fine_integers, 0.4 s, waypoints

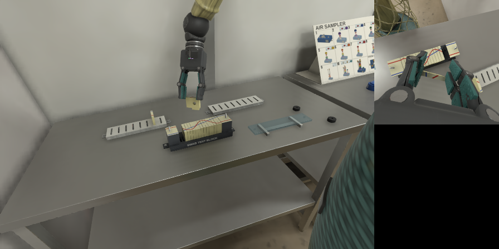R 630 -192 165, -17 45 -88, 93 36 0, 51. Base. Camera 232 259 457, 57 -59 -57, -76 -64 -10
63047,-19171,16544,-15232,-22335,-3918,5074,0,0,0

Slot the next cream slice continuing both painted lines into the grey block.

63624,-11957,16366,-23560,-15215,-6057,4103,0,2,-4
